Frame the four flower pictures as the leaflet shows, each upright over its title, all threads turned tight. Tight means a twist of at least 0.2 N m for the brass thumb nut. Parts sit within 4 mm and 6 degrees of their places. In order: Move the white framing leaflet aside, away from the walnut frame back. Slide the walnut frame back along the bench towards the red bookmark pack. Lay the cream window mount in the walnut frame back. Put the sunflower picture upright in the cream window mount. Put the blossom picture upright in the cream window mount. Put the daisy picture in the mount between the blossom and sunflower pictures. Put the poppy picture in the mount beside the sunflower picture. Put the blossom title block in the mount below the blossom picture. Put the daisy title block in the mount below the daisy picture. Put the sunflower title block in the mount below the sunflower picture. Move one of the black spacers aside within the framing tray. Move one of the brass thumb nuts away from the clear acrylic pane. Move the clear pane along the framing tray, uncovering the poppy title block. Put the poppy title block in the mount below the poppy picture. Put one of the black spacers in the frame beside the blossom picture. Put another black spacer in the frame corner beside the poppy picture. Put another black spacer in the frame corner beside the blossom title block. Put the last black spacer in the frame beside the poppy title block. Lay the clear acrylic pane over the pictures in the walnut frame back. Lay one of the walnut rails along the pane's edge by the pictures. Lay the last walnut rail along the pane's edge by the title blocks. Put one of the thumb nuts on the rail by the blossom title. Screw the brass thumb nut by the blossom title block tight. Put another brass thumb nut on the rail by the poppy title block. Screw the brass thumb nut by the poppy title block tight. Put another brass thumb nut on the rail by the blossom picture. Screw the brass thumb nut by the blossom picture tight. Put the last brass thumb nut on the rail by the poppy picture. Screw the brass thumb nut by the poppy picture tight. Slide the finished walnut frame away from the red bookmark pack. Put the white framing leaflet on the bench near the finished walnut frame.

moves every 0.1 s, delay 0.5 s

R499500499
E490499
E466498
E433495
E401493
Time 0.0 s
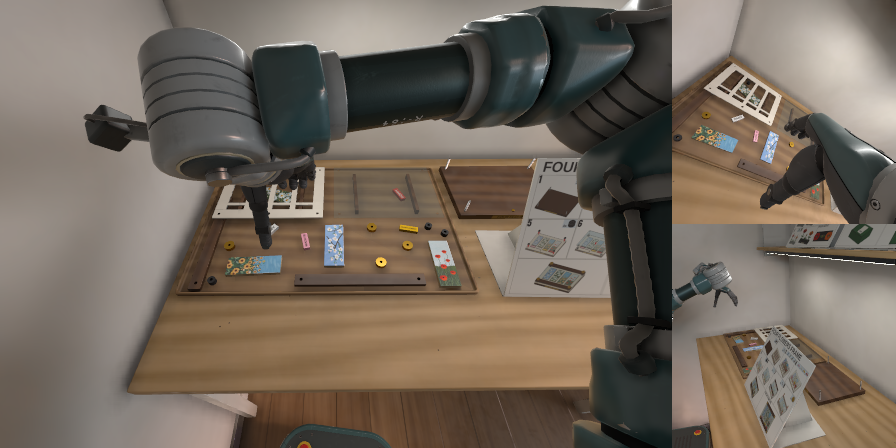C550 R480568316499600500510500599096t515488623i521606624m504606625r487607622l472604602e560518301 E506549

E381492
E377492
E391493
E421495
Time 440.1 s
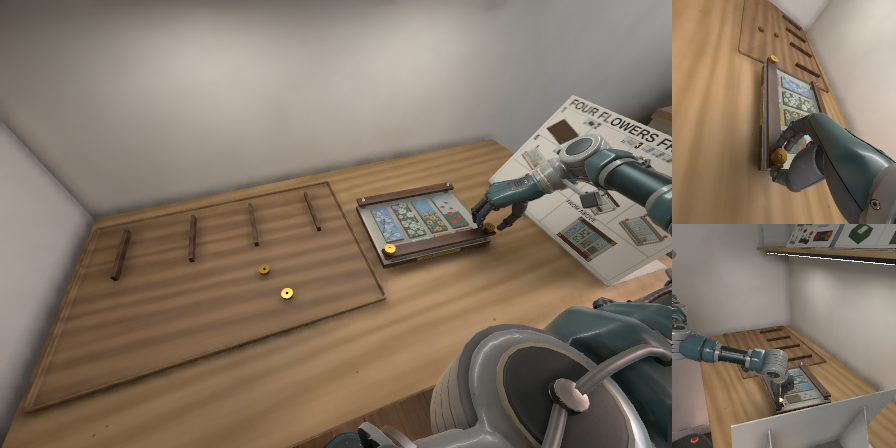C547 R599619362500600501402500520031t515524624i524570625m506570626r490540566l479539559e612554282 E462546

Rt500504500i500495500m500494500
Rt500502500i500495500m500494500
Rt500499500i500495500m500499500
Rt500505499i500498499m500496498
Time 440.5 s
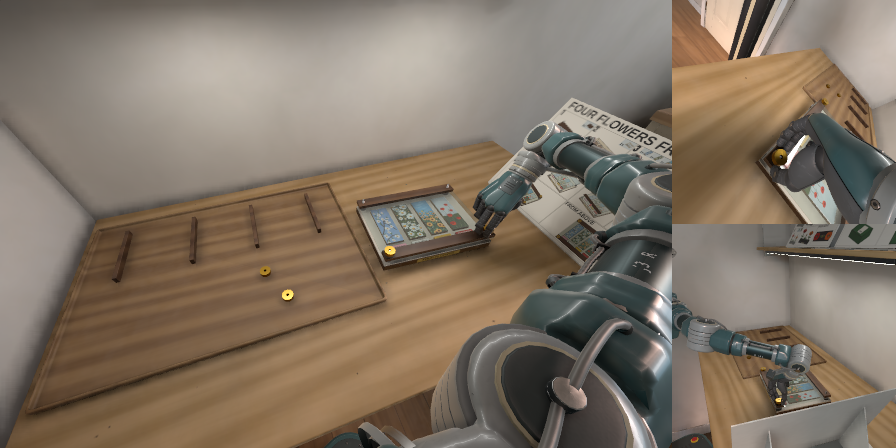C547 R599621362499600501418500442030t515524624i524569625m506569626r490540566l479539559e602555302 E462546

Rt502520494i499492497m500490495r500501498l500501499
Rt503528490i498489496m499486494r500500497l501500497
Rt503526491i498489496r500500497l501500497
Ri498488496r500500497l501500497
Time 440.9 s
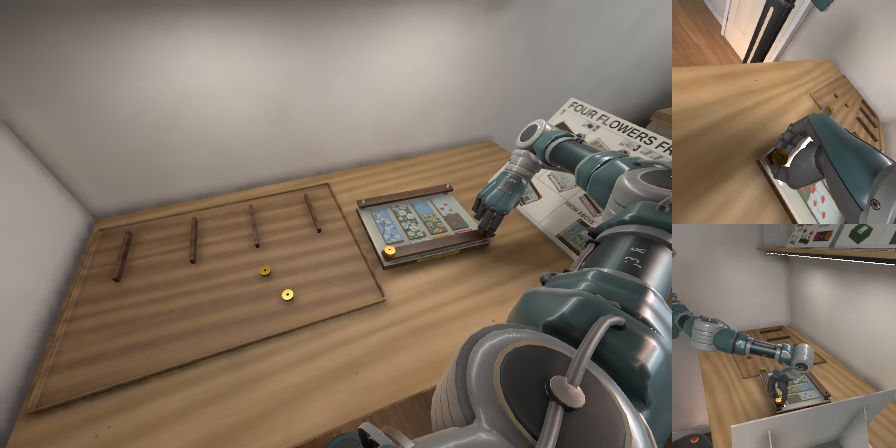C547 R599621362499600500426500432020t515528625i524563626m506563626r490540566l479539559e600555305 E462546

Rr500500497
Rr500500497l500500498
hold
Rr500501497l500501498
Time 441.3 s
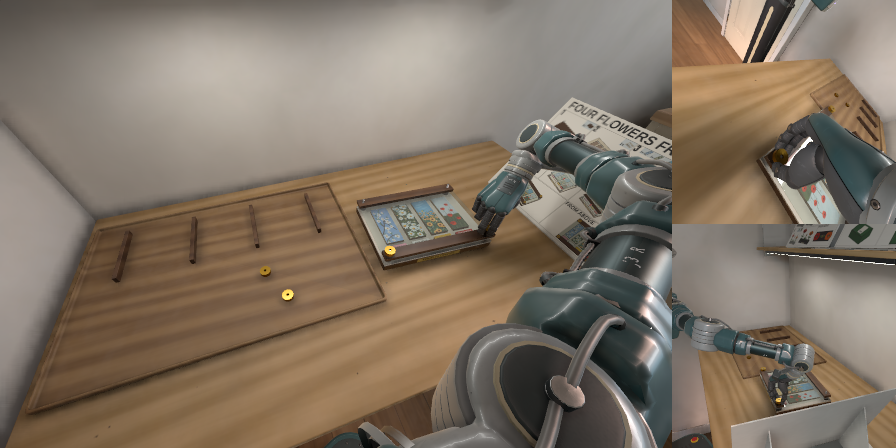C547 R599622362500600500426500433016t515530624i524561625m506562625r490540563l479539557e600555305 E462546

R499500498500502500500
R499500498500517500500
R500500498500536500500t504527490i497489496m500486494r499501498l500501498
R500500499500546500500t504530487i497487495m500485493
R500500499500547500500t505533485i497485494m500483492r500501499e522499464
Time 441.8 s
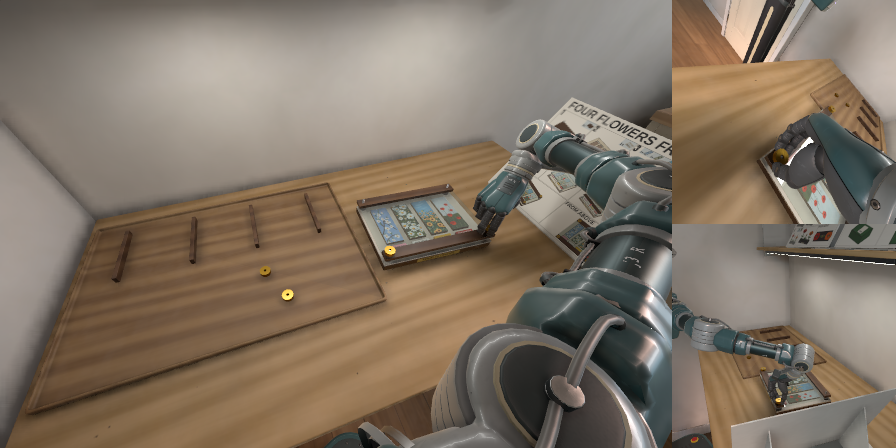C547 R599622362500600500426500433016t515530624i524560625m505562625r490540560l479539554e600555305 E462546

R500500499501548500500t505534484i497484493r500502499l500501500
R500500499501548500500
R500500499500548500500
R500500499500548500500
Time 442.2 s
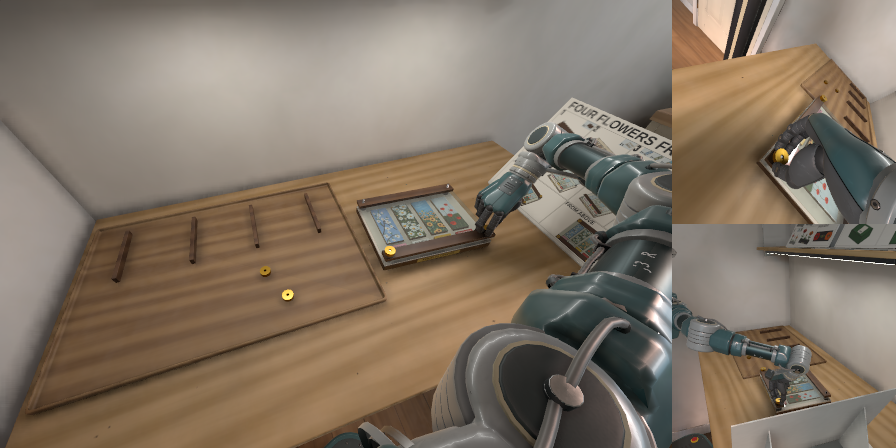C547 R599622362500600500416500446015t515530624i524560625m505561625r490541558l479540553e603554300 E462546

R500501500500549499500
R500501500501549499500
R500501500501543500500
R501501500501535500500
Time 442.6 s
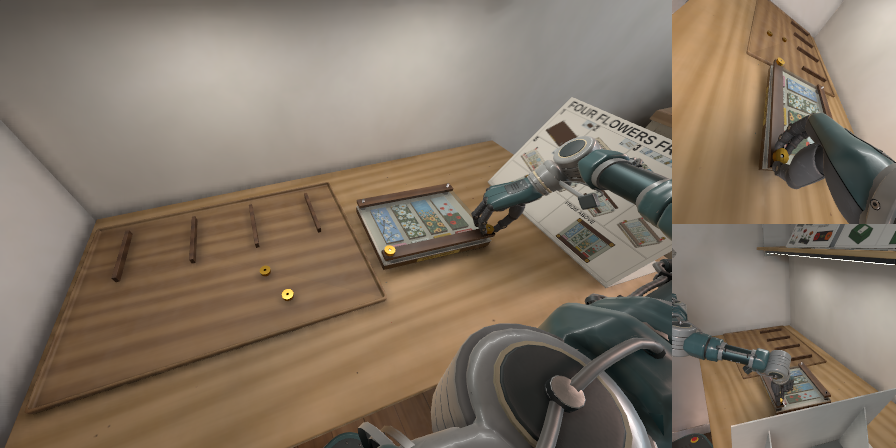C547 R599621362500600500402500521014t515532624i525561625m505562625r490543556l478542551e612553283 E462546

R501501500500531500500e490462509
R501501500500525499500t503533485i496482493e489468513
R501501500500517499500
R501500499500513500500e489479515
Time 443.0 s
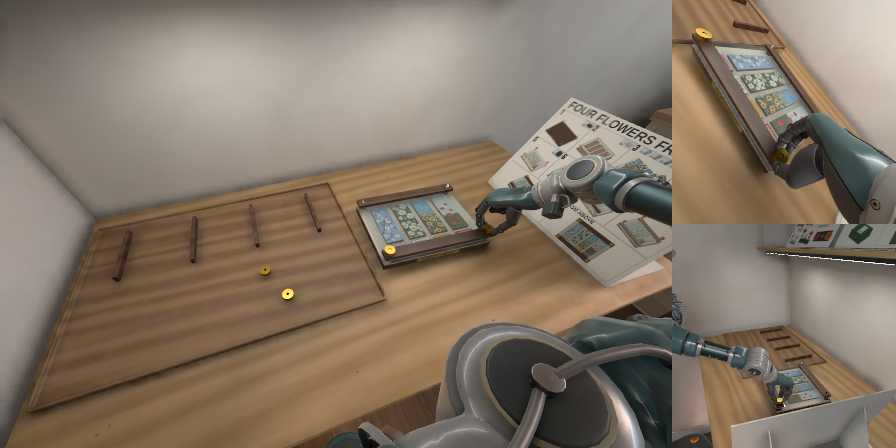C547 R600621363500600499439501579014t515532624i525561625m505561625r490543556l478542551e615544269 E462546

R502500499500512500500e487478517
R502500499500512500500e482475523
R501501499499511500500e484481520
R501501499499511499500e493493510
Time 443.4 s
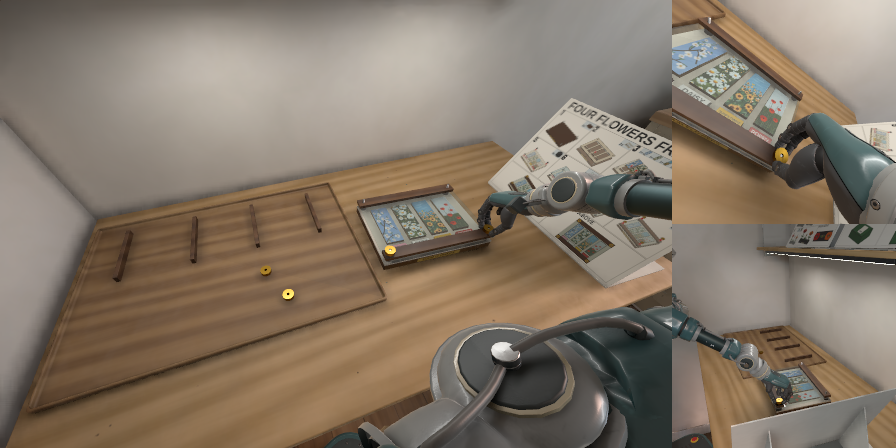C547 R600621363500600500480500598014t516532624i525561625m505561625r490543556l478542551e612529271 E462546

R501501499500512499500e504506498
R501501499500516500500
R501502499499527500500e512520492
R501501499499538499500
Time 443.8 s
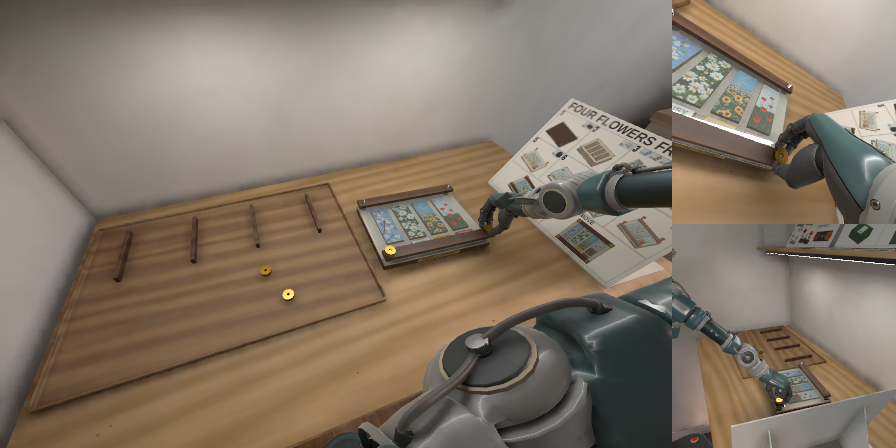C547 R600621363500600500497500600014t516532624i525562625m505561625r490543556l478542551e605518278 E462546

R502501499500546499500
R502501499500546499500
R502501499499530499500
R502501498499512499500
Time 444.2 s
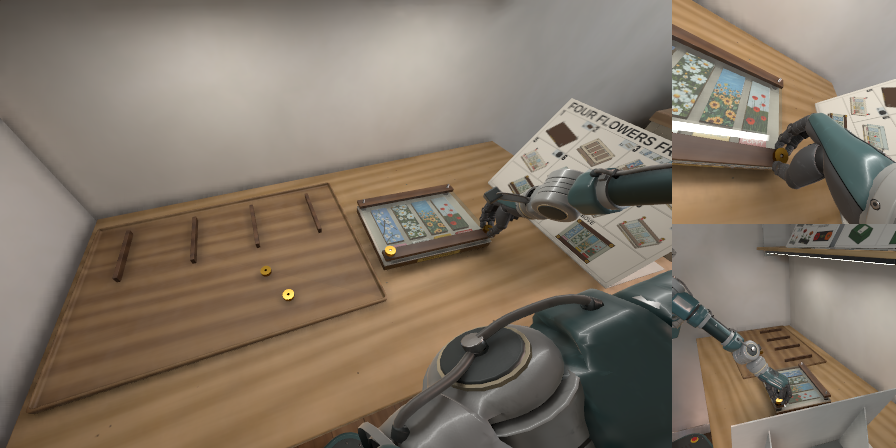C547 R600621363500600500512500599014t515532624i525561625m505561625r490543556l478542551e606519277 E462546

hold
hold
R502501498500512499500
R502501498499524499500t508534484
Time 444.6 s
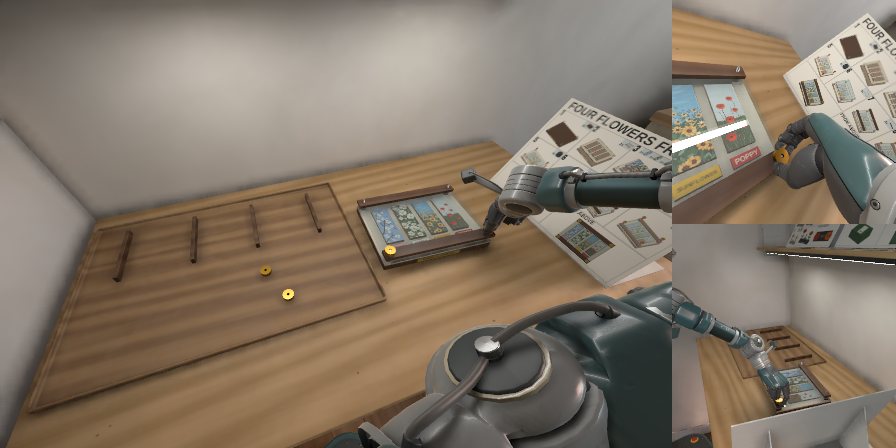C547 R600621363499600501563500578014t514531624i525561625m505561625r490543556l478542551e609527279 E462546

R502501497499529500500
R502501497499528500500
R502501497500518499500
hold
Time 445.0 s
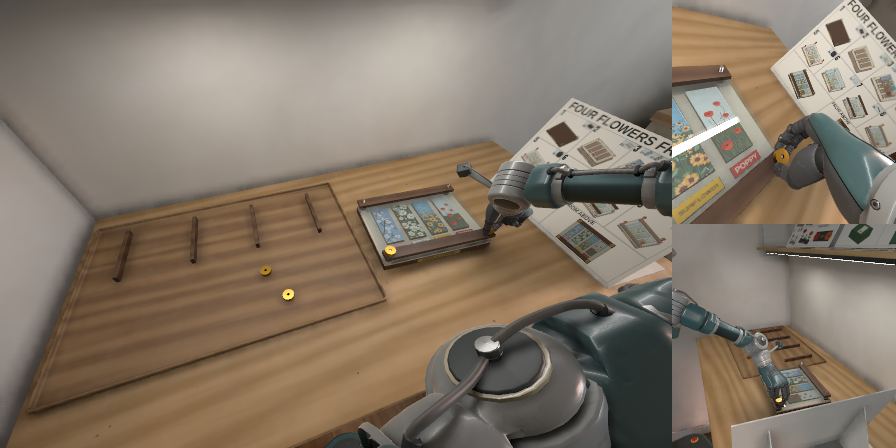C547 R599621363500600500576500565014t512531624i524560625m505561625r490543556l478542551e609528281 E462546

R502501496499502500500t511535484
hold
hold
R502501497500509500500
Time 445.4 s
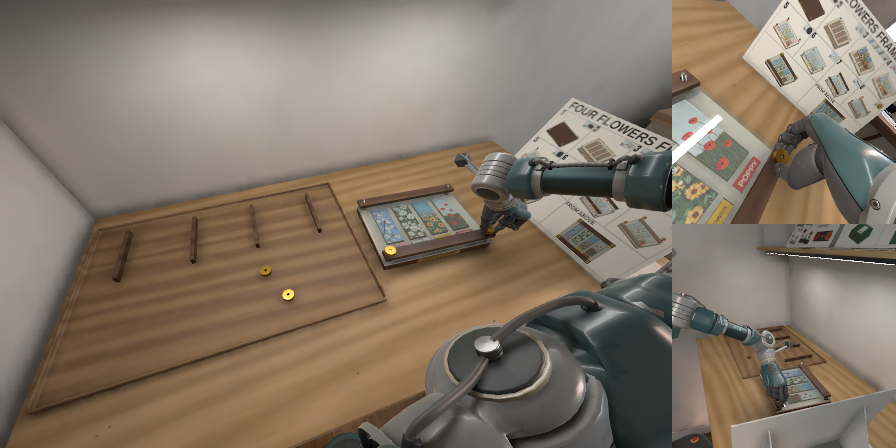C547 R599621363500600500594500534014t512531624i525559625m505561625r490543556l478542551e608533287 E462546

R502501497500517500500
R502501497499520499500
R501501497499520499500
R501501496500514500500t512535484i496483493
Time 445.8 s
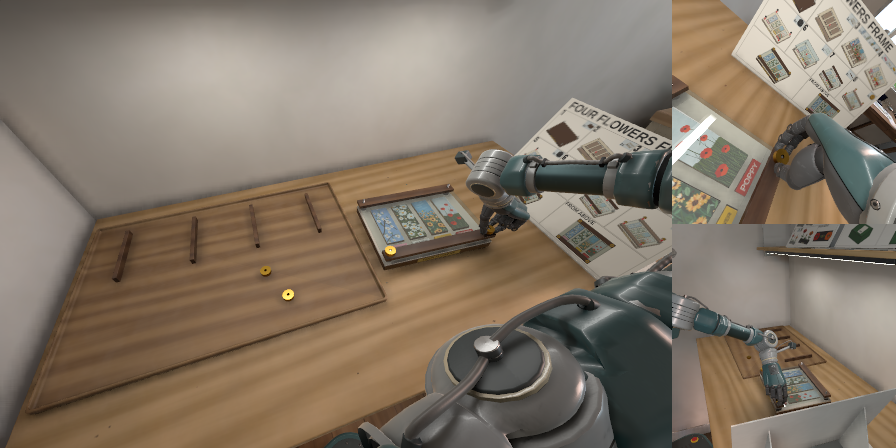C547 R600621363500600500596500529014t512531624i525559625m505561625r490543556l478542551e607534288 E462546

R501501496500505500500t510527490i497487495m500487494
R502501496499492500500t504510498i499496499m500495499
R501501496499484500500t501500500i500501500m500501500
R501501497500488500500t500499500i500502500
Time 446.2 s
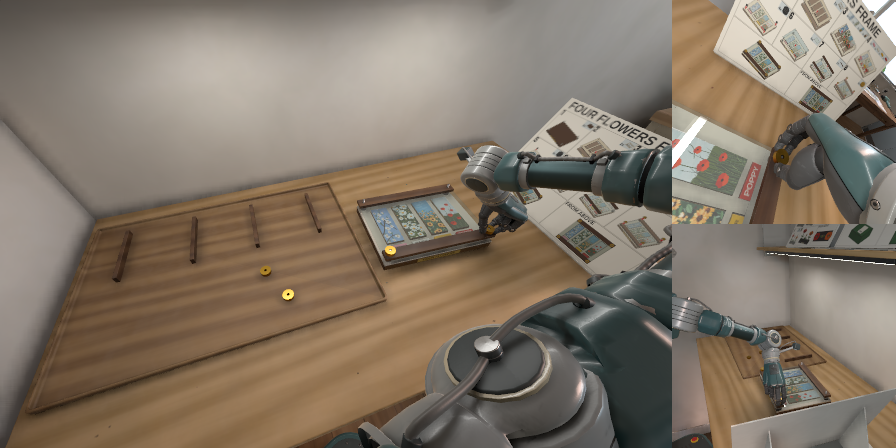C547 R600621363500600501599500515015t512531624i525559625m505561625r490543556l478542551e607537291 E462546

Rt499499500i499502500m500502500
Rt498499499i499502500m500503500
Rt498496499i500505500m500506500r500499501l500499501
Rt499495500i500508500m500506500r500499502l500500503
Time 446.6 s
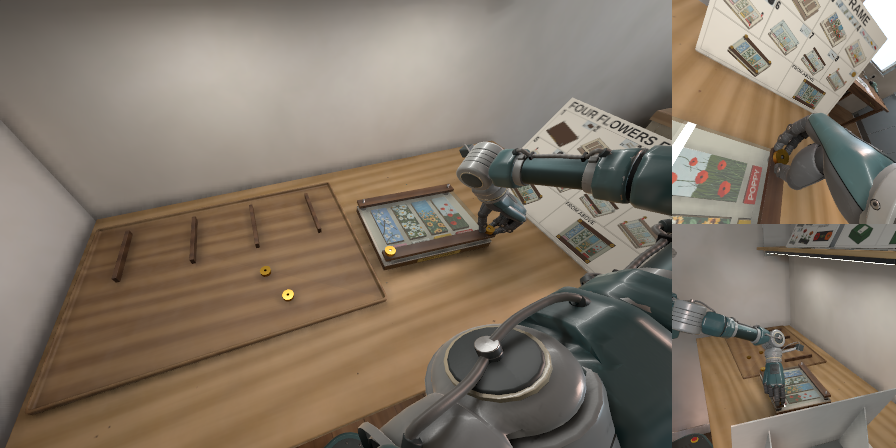C547 R600621363500600500600500506015t512530624i525559625m505561625r490543556l478542551e606537292 E462546

Rt501495500i499506500m501506500r500498506l500499504
R499499498m501502500r500499504l501497504
R499491499500499500500t502497501r500499506l501498504
R496482499500497500500t501495501i500504500m500503500r500499505l501499504
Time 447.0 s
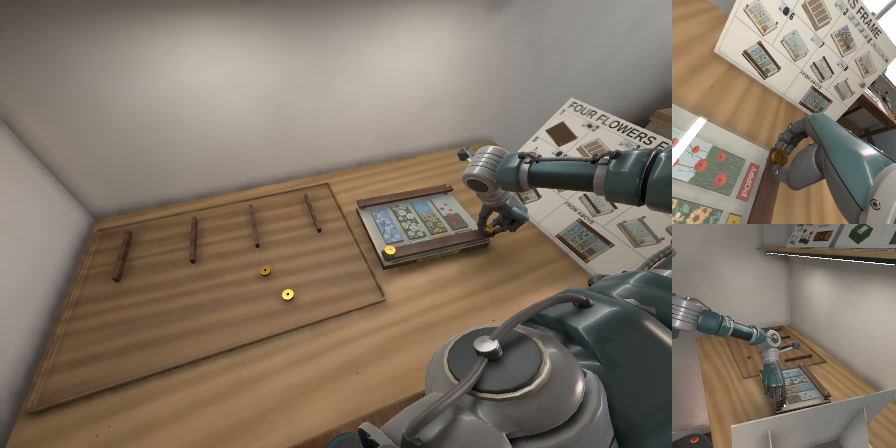C547 R600621363500600500599500516021t513527624i525562625m505564625r490543556l478542551e607536291 E462546

R480478496500489500500t501498500m500504500r500499503l500500502
R462479492500478500500t500499500r500500502l500500502
R448484490500469500500
R439489489500464500500
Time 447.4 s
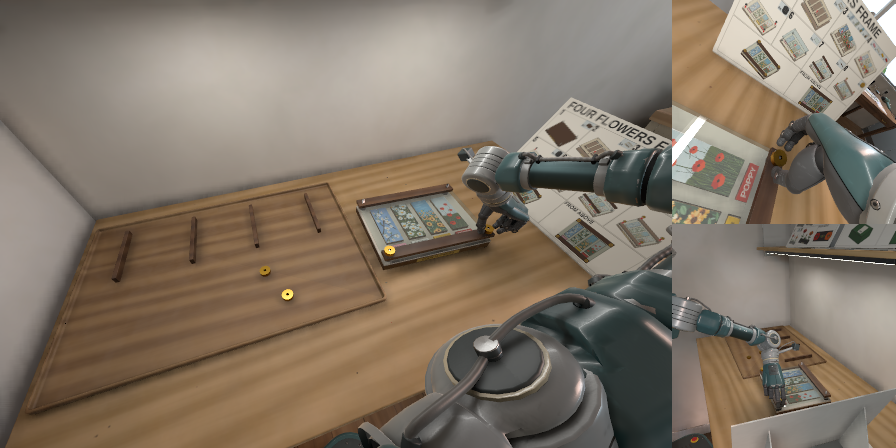C547 R600621362500600500599500516032t514523624i524570625m506570625r490541561l478540555e606535290 E462546

R436494489500462500500
R435497489500462501500
R435499488500461501500
R435500488500461501500
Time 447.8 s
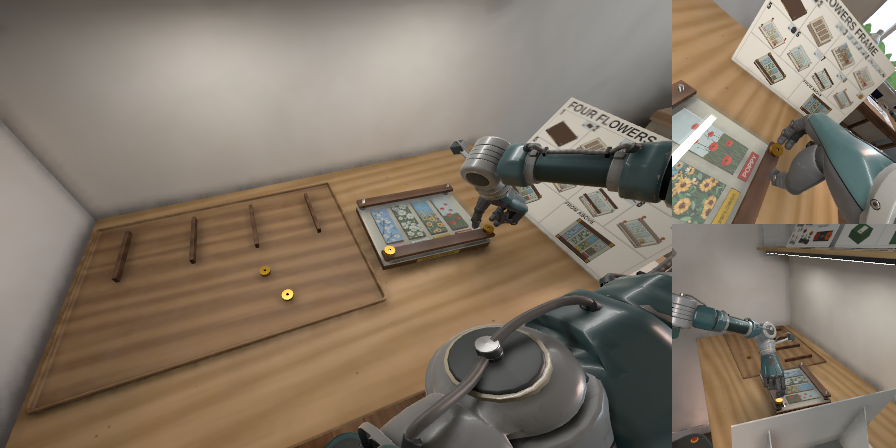C547 R592613361500600500595500532039t515519624i524573625m506574625r490540565l478539559e607532286 E462546

R434500488500461501500
R434500488500461501500
R434500488500461501500
R435500488500461501500
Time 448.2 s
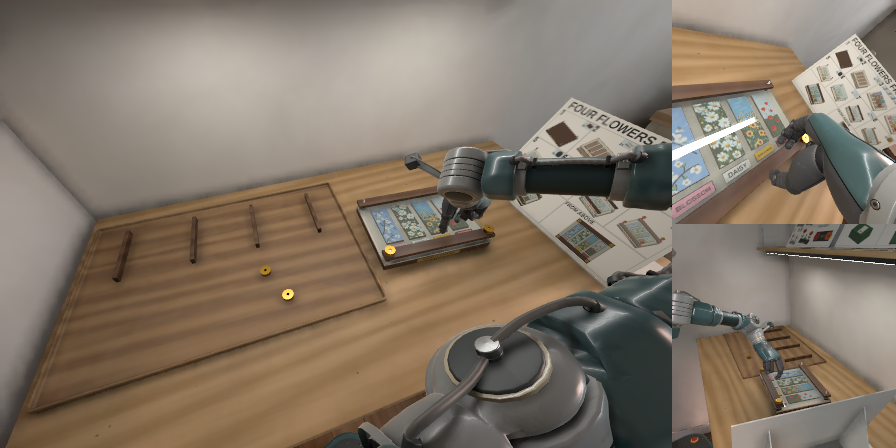C547 R566610357501600500564499577039t515519624i524574625m506574625r490540566l478539560e607531286 E462546

R435500489500461501500
R434500489499461501500
R434500488499461501500
R435500488500461501500
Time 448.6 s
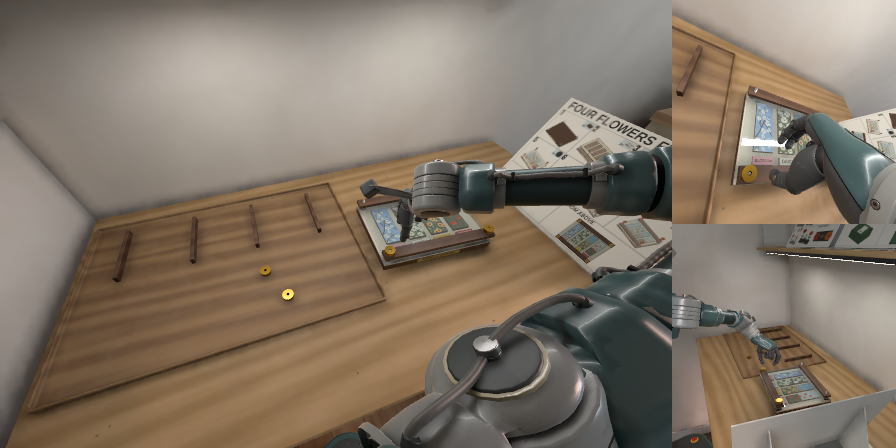C547 R541610353501600500518499598039t515519624i524574625m506574625r490540566l478539560e606535292 E462546

R435502489501462501500e465542534
R436505489500462501500
R439511488500464501500
R445517488500467501500
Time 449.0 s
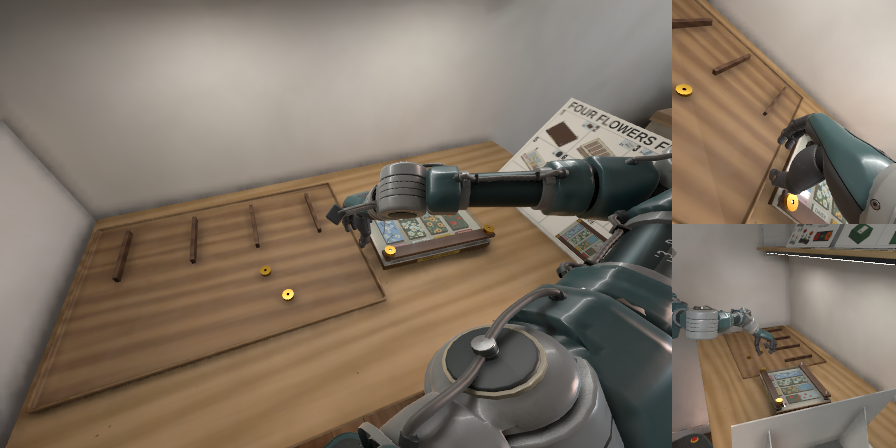C547 R514610348501600500461500592039t515519624i524574625m506574625r490540566l478539560e600548304 E462546

R455520491501473501500
R467522493501479501500
R480521495501487500500
R490518497500494500500
